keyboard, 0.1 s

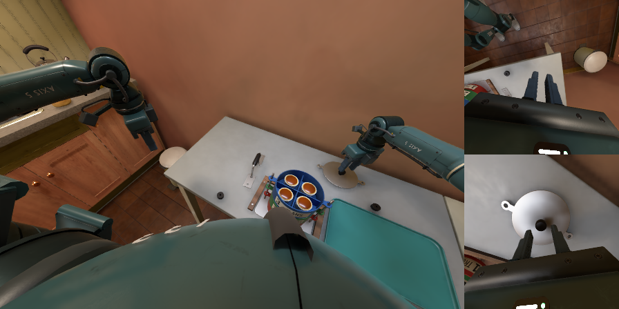R 463 503 369, 0 100 -1, 99 0 17, 37. L -239 326 326, 0 100 -1, -53 1 85, 15. Base. Head 16 49. Camera 562, 0 75 66, 100 0 0

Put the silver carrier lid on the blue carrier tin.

R> f1
